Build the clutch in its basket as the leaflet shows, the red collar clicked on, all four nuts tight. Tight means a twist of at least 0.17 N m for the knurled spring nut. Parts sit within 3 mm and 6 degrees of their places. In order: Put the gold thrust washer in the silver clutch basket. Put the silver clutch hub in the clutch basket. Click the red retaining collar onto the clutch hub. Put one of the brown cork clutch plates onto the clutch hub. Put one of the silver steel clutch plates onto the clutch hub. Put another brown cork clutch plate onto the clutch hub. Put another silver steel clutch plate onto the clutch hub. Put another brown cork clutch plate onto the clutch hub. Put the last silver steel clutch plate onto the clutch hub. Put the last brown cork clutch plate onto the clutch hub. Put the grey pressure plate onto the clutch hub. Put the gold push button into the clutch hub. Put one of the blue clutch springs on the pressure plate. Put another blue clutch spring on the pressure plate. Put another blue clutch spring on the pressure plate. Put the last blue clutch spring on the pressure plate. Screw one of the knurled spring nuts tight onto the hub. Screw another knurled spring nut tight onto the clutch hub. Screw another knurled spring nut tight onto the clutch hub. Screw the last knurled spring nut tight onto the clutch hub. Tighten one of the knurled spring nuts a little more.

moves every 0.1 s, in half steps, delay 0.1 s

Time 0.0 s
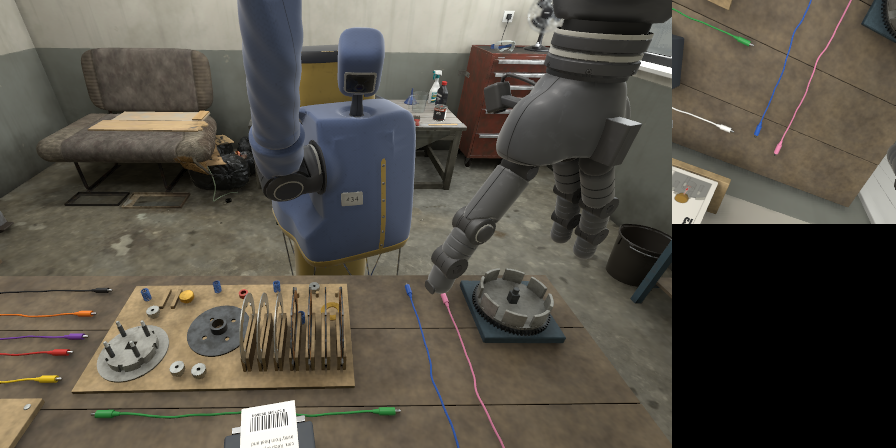C535 R547559320499600501593500537152t500408677i515590678m485590678e476488407

R501498504
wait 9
R501494502
R501490502e505496495
R503484503e502490493
R503478503e500482494
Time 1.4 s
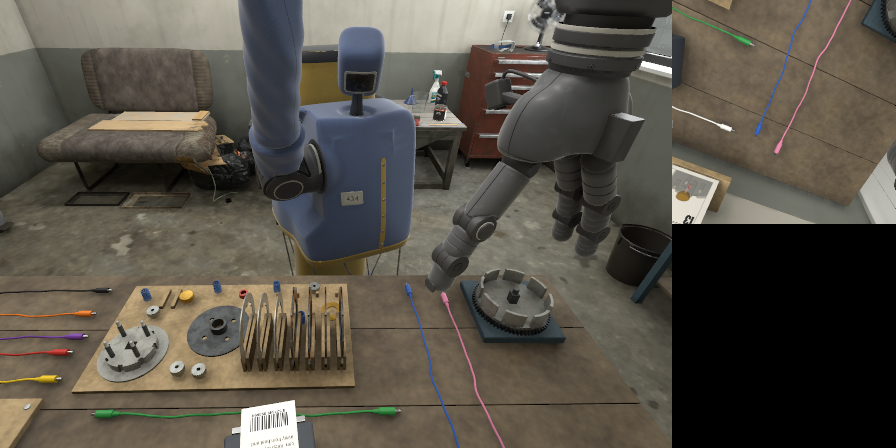C535 R547557319499600501593500537152t500408677i515590678m485590678e477487407

R501472504e500478494
R501466504e502472493
R501460504e503466495
R501454504e505462497
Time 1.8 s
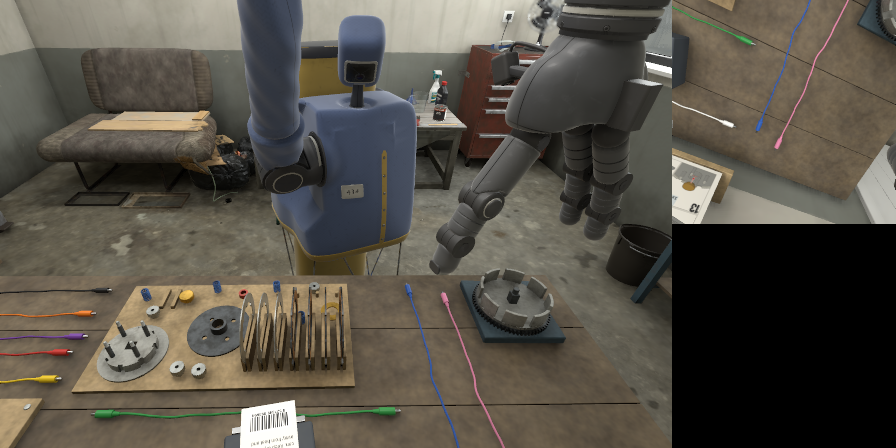C535 R547551319499600501593500537152t500408677i515590678m485590678e477481407

R501450504e510460499
R503448503e515460502
R503452503e512462499
R501458502e505464495
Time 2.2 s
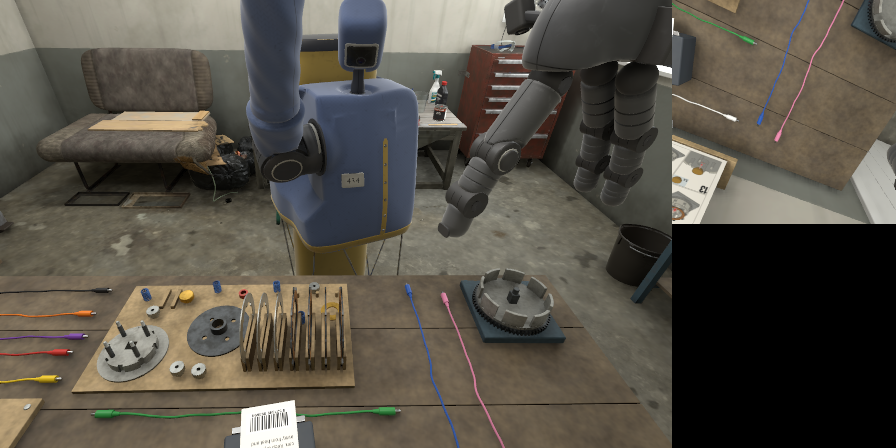C535 R548540320500600501593500538152t500408677i515590678m485590678e478472408

R499460502e502464493
R501458502e503464495
R501456504e505462495
R501456504e505462495
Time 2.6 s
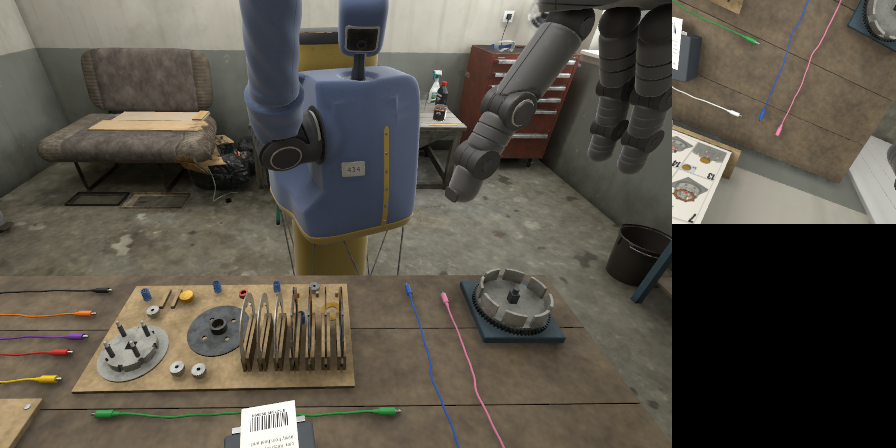C535 R547531319500600501593500537152t500408677i515590678m485590678e478463408

R503458503e502464493
R503458503e502464493
R501458504e502464493
R501458504e502464493
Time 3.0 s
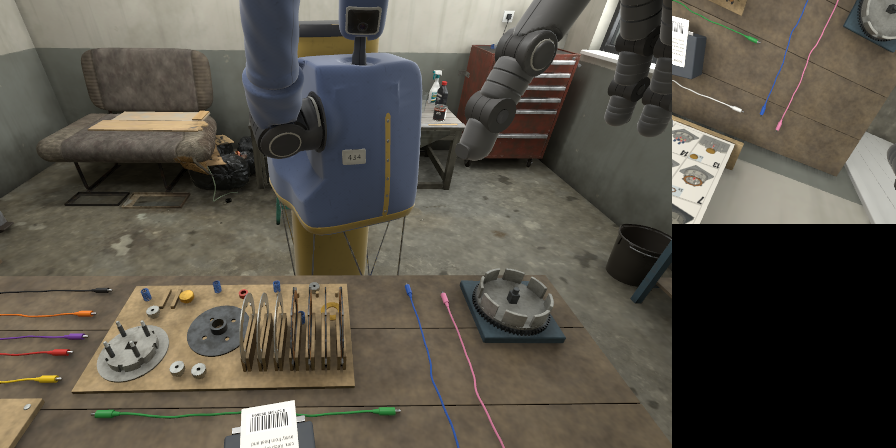C535 R548522319499600501593500537152t500408677i515590678m485590678e478454408

R501456504e505462495
R501458504e503462495
R501458504e502464493
R501460504e502464493
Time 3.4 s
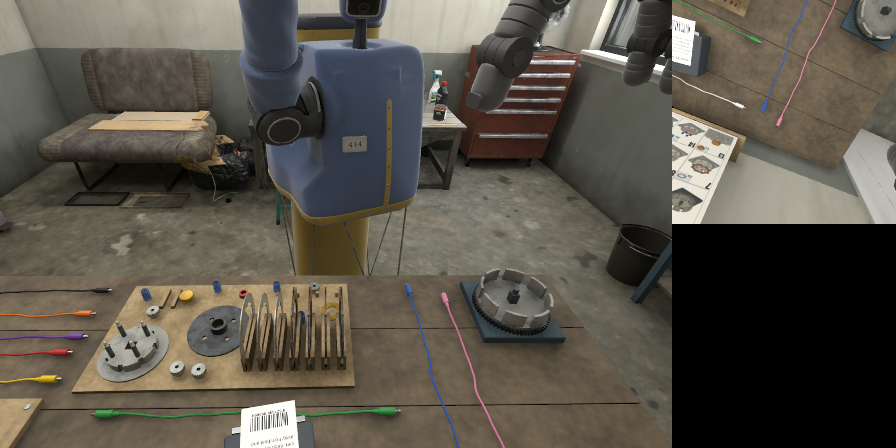C535 R547513320499600501593500538152t500408677i515590678m485590678e478445408

R501456502e505462497
R501456504e505462495
R503458505e502464491
R501456504e505464495
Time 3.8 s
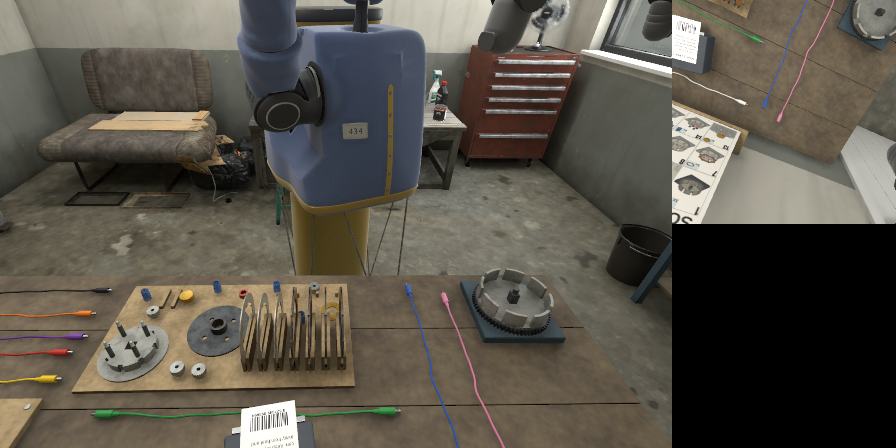C535 R547504320499600501593500537152t500408677i515590678m485590678e478436408

R501456502e507464496
R503458503e505464495
R503458503e505462495
R501458504e500462492
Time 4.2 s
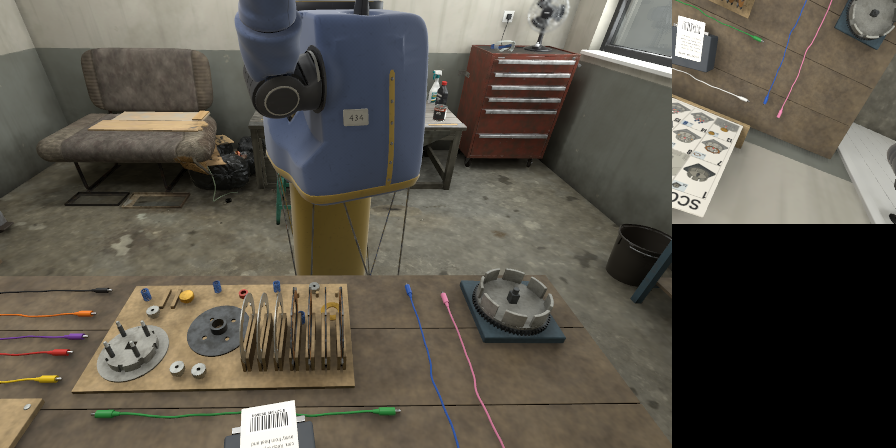C535 R548495319499600501593500538152t500408677i515590678m485590678e478427408

R501456504e500462492
R501452504e507462496
R501456504e505462495
R502456506e505462495
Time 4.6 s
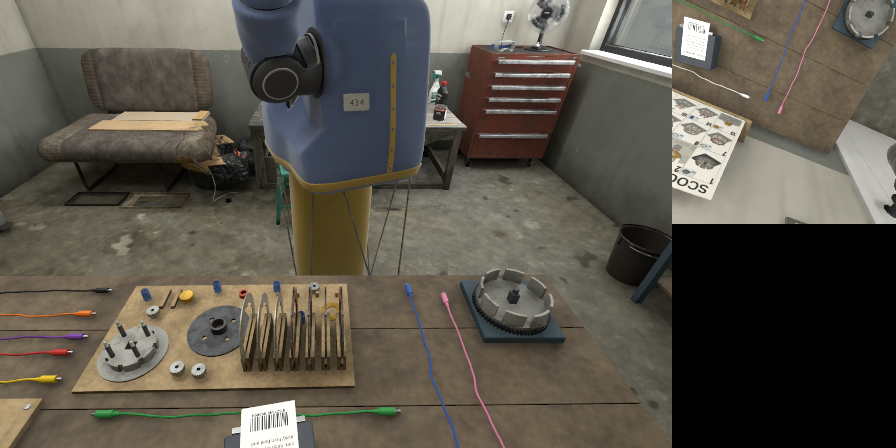C535 R547486319500600501593500537152t500408677i515590678m485590678e478417408

R501456504e505462495
R501456504e505462495
R501458504e504464493
R503458503e504464493
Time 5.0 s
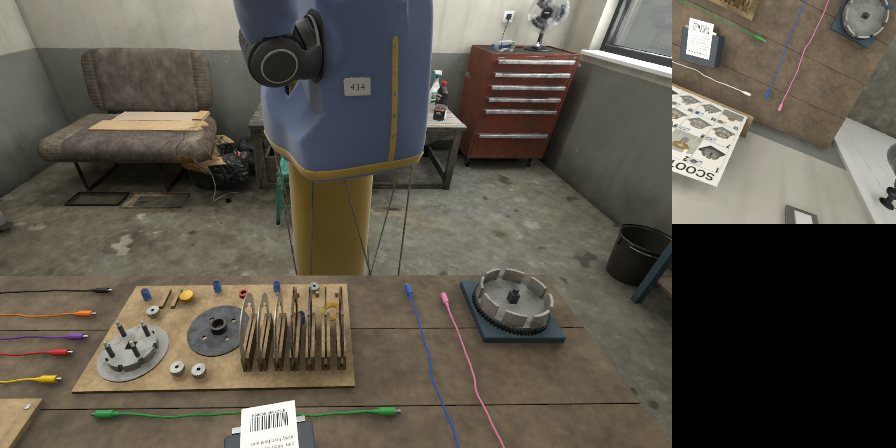C535 R547476319499600501593500537152t500408677i515590678m485590678e478408408

R503456503e505462495
R502456506e505462495
R502458506e504464493
R501458504e502464493
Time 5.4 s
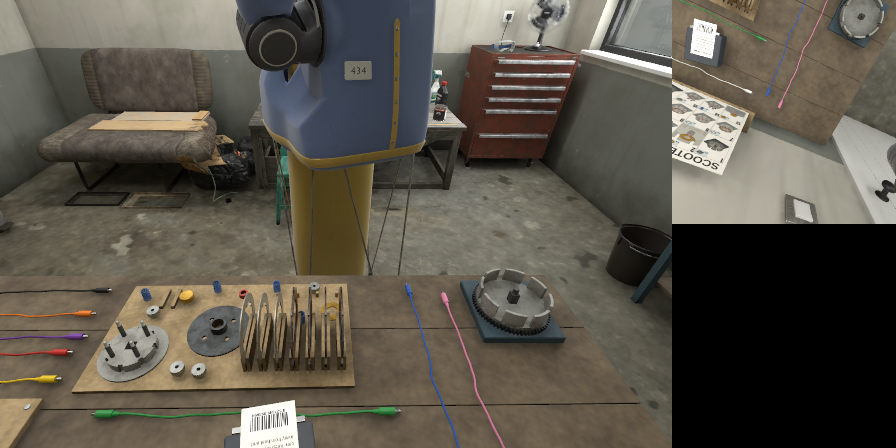C535 R547467319499600501593500537152t500408677i515590678m485590678e478399408

R501462504e497464490
R501470504e492466486
R501476504e496476486
R503480503e502488491
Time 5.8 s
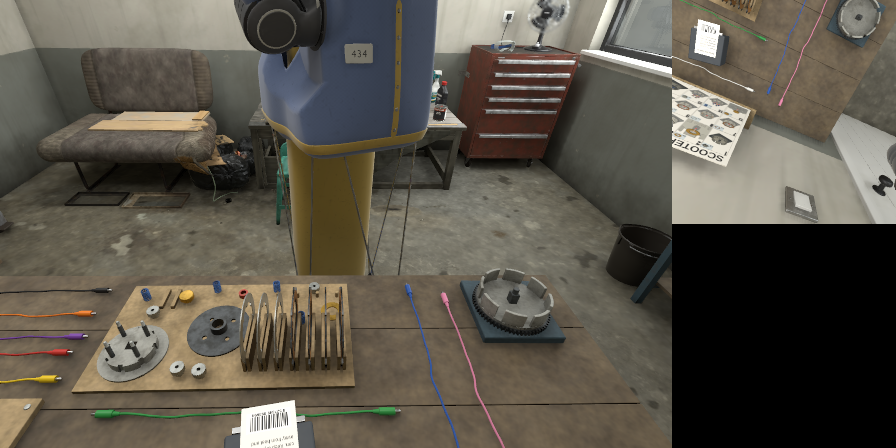C535 R547460319499600501593500537152t500408677i515590678m485590678e476390407

R503486505e505496497
R502492506
hold
hold
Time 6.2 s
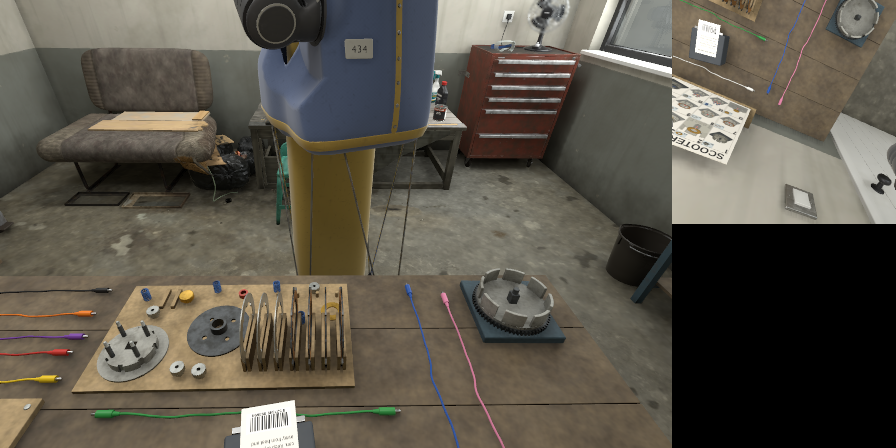C535 R547459319499600501593500537152t500408677i515590678m485590678e476388407

hold
B498504496
B492512486
B485523474
B479533464
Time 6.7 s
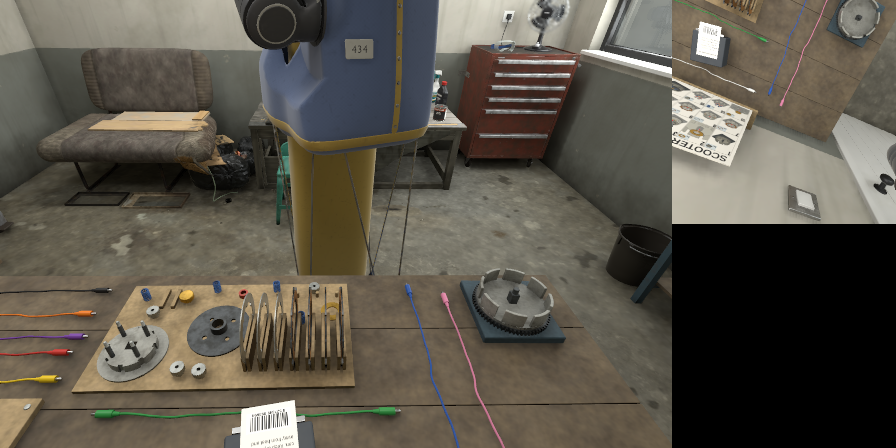C535 R545459320499600501593500536152t500408677i515590678m485590678e476388410

B474541455
B470547448
R502500499 B468551443
B468553442
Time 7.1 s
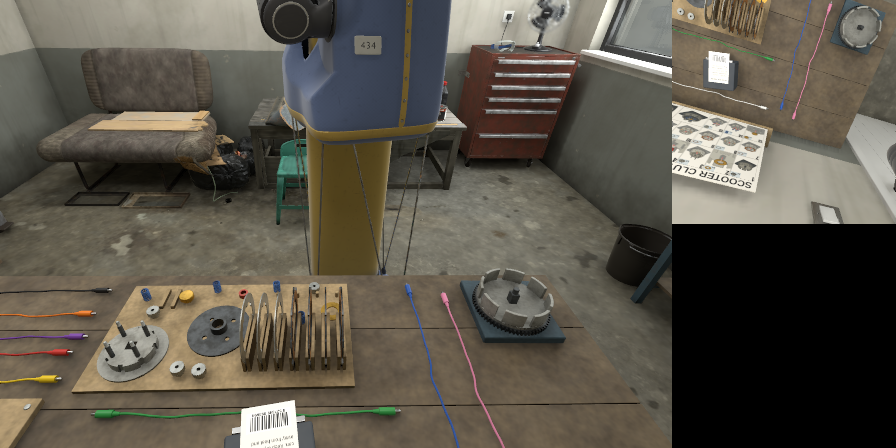C535 R532458336499600501597500523152t500408677i515590678m485590678e475387432

B469551443
B471546448
B474541454
B480532465
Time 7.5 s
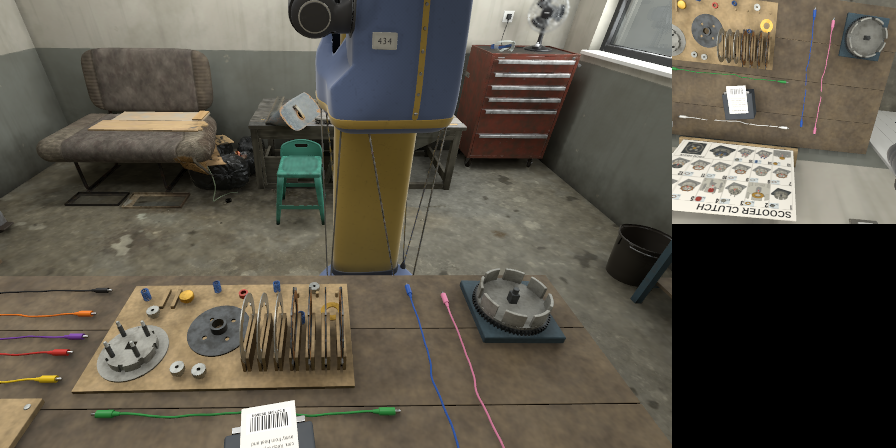C535 R518459354500600501600500506152t500408677i515590678m485590678e478388459

B486522476
B492511487
hold
hold
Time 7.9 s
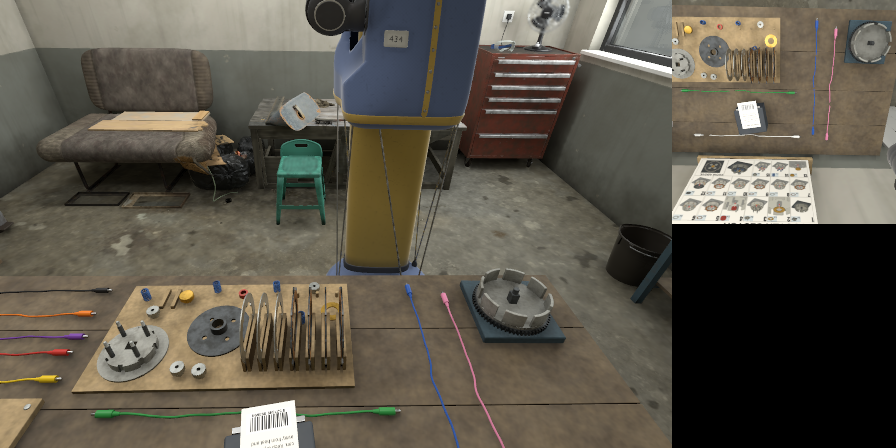C535 R513458364500600501600500498152t500408677i515590678m485590678e481388472

hold
hold
hold
hold
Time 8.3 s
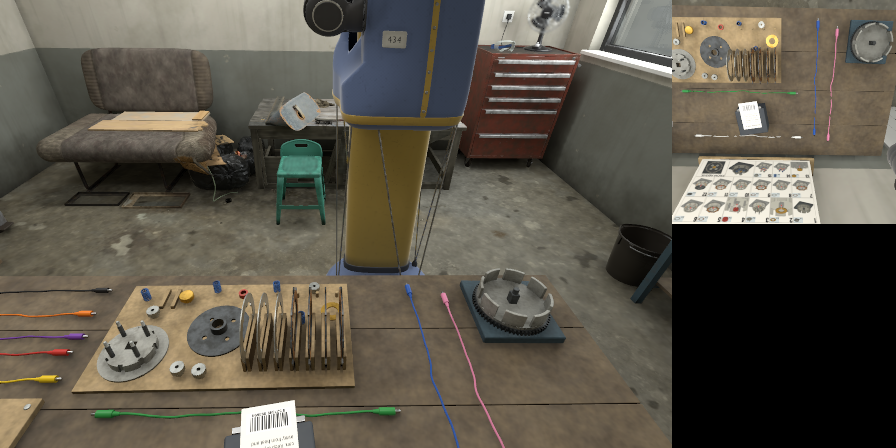C535 R511459364500600501600500498152t500408677i515590678m485590678e481388473

hold
hold
R501510504t500505500i500495500m500495500e491502498
R500522508t500512500i500488500m500488500e481500505
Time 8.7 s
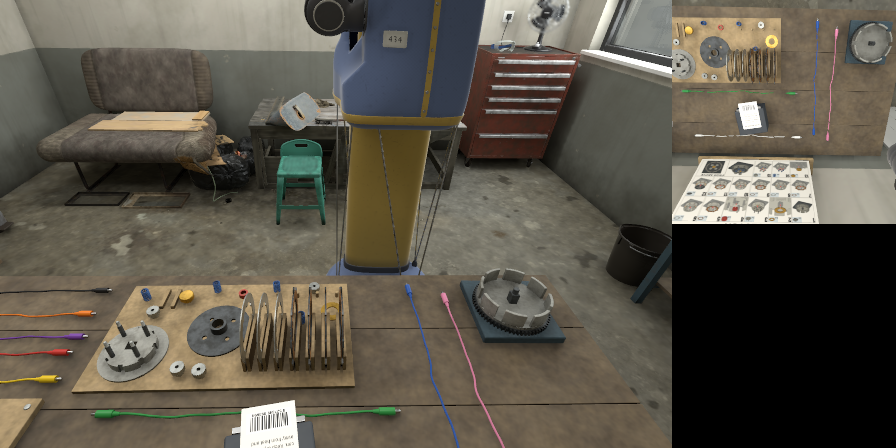C535 R512459364500600501600500498152t500408677i515590678m485590678e481388472

R501530510t500511500i500489500m500489500e470502504
R498538509t500510499i500490499m500490499e457510495
R498550507t500507499i500490499m500490499e444518486
R498560507t500506500i500489500m500489500
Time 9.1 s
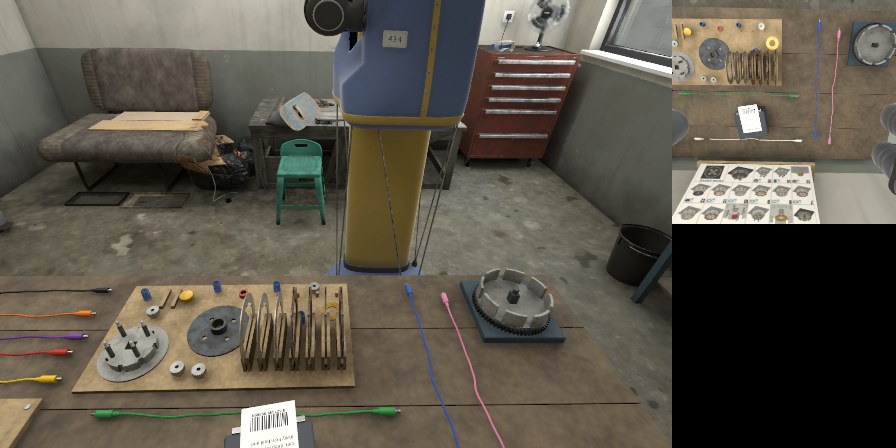C535 R511466365499600501600501498134t500421677i515577678m485577678e475388474

R498566507t500506500i500488500m500488500
R498564509t500507500i500488500m500488500
R498564509t500508500i500488500m500488500
R498564509t500508500i500488500m500488500e451530480
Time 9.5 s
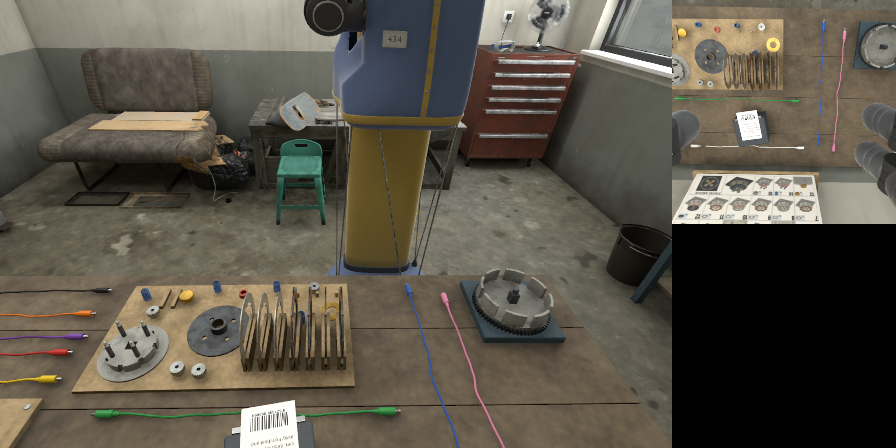C535 R510481366499600501600501498111t500429677i515563678m485563678e462393470

R498564509t500508500i500488500m500488500e455530479
R500564508498502501500t500509500i500488496m500488496e456530476
R498564509t500509500i500488490m500488490e458532476
R498566509t500510500i500487484m500487484e463532477
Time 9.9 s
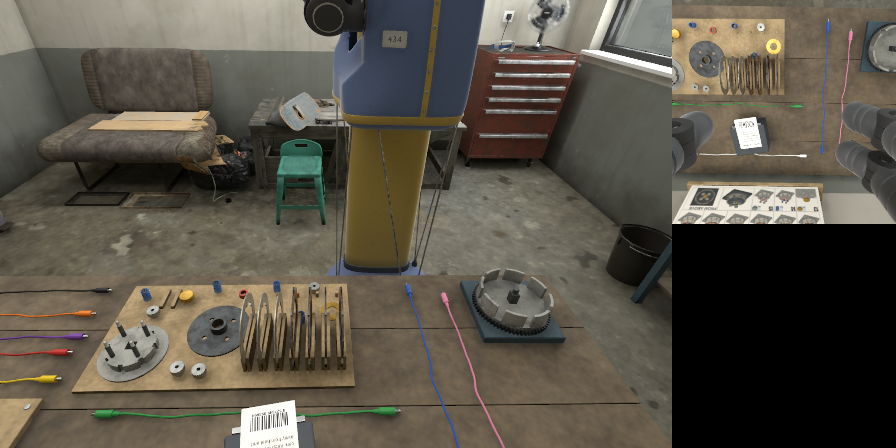C535 R509496368499600501600501497087t500439677i515548677m485548677e452399466

R498566507499500498500t500509500i500495493m500495493e459540472
R498566507t500511494i500496493m500496493e450554460
R496566507t500512488i500498495m500498495e452554461
R498566507500502500500t500512484i500498495m500498495e465542470
